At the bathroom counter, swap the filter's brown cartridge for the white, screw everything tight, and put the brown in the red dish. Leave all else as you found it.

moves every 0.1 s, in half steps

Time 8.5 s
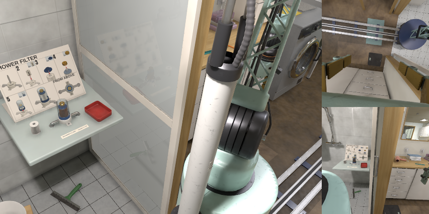C540 R632725544500600500424500434176e614530507

hold
R500504500
R500518500e500518500
R500534500e498534499
R500548500e502548501
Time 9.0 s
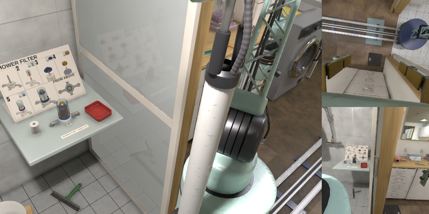C540 R632729544500600500424500434176e615534507

R500554500e503552506
R500550500e502548504
R500542500e500542500
R500536500e499538497
R502540501e500540500
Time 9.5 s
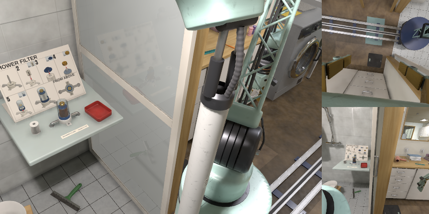C540 R632741544500600500424500434176e615546507

R500540500e500540500
R500530500e497532494
Re496516491
hold
hold
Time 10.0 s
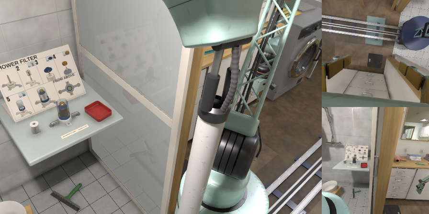C540 R633747544500600500424500434176e614552506

hold
hold
B500501500
B500509500
B500523500
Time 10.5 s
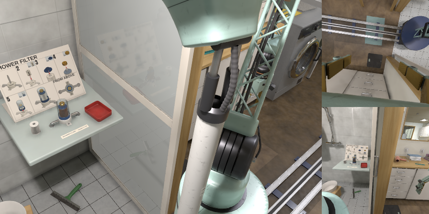C540 R631748543500600500424499434176e614552506

B500538500
B500548500
B500550500
B500546500
B500535500
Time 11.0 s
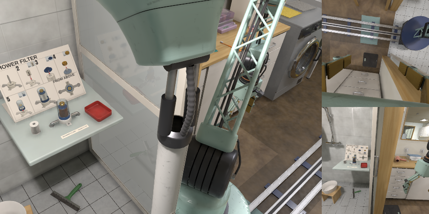C540 R613747527500600500424500434176e596552491

B500520500
hold
hold
hold
hold
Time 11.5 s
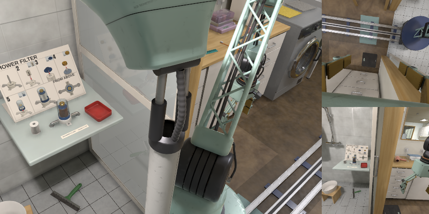C540 R611747525500600500424500434176e593552487

hold
R492484486500512500460
R486462469500524500460
R475436447500528500460
R469420434500528500460
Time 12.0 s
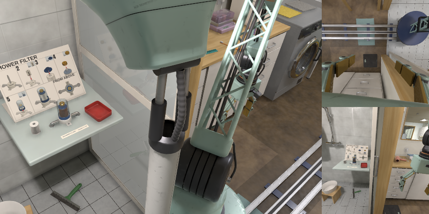C540 R607738517500600501415501448147e589545481

R461410423500528500460
R459404419497528501460
R460404417496528502460
R460402417495526504467
R462406418495526504500
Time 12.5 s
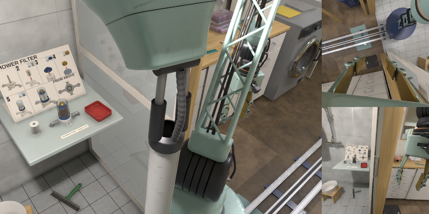C540 R597715498501600502405502469082e577522454

R461410423495526501500
R464414426495524501500
R463414428494524503500
R461416427495522504500
R455420430495520504500
